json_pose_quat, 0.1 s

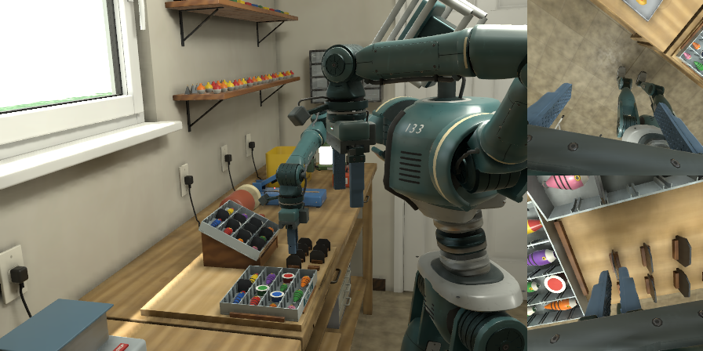R 341 -266 79, 0 0 -100, -36 -93 0, 12. L 314 274 375, 0 0 -100, 0 -100 0, 110. Base. Camera 517 1134 603, -7 -97 -22, -100 8 -5
{"right": {"position": [0.341, -0.266, 0.079], "rotation": [0.001, -0.983, 0.183, 0.002], "gripper": 0.012}, "left": {"position": [0.314, 0.274, 0.375], "rotation": [0.000, 1.000, 0.000, 0.000], "gripper": 0.110}, "base": [0.000, 0.000, 0.000]}

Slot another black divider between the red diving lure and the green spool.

{"right": {"position": [0.341, -0.267, 0.070]}}
